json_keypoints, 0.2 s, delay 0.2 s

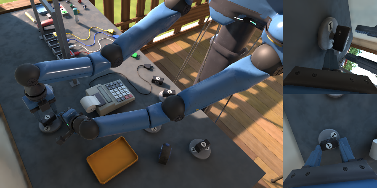R 728 -240 948, 1 0 -100, -100 -2 -1, 54. L 679 -234 896, 17 -84 -51, 8 -50 86, 0. Base. Camera 782 315 1678, -46 -43 -78, -76 64 9
{"right": {"points": [727.4, -239.7, 1068.2, 765.1, -239.1, 948.4, 691.1, -240.8, 947.9]}, "left": {"points": [658.8, -132.2, 956.8, 679.7, -238.6, 904.4, 678.1, -228.5, 887.1]}, "base": [0.0, 0.0, 0.000]}

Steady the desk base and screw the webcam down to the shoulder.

{"right": {"points": [729.9, -239.6, 1064.3, 750.8, -209.1, 944.3, 709.7, -270.7, 944.4]}, "left": {"points": [659.4, -134.0, 946.1, 679.3, -239.6, 891.7, 677.2, -228.6, 873.6]}, "base": [0.1, 0.1, 0.000]}
